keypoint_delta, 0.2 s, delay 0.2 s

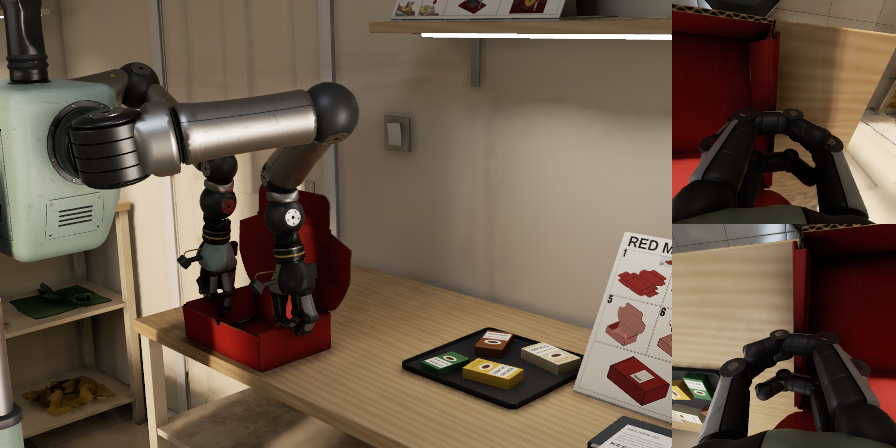R -88 626 1664, 10 99 -11, -67 14 73, 12, tips 0 3 131, 23 -20 101, 0 32 145, -23 -20 101. L -286 626 1880, -12 98 14, -65 -19 74, 16, tips 0 -4 135, 23 20 91, 0 -37 148, -23 24 93. Base. Camera 685, -1 24 97, 100 3 0

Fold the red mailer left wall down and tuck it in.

R500507499494501506510498489t500502498i500502503m500495499r500501503 L502501500506502491491498509t500510499i500500500m500514499r500500500 B500500500
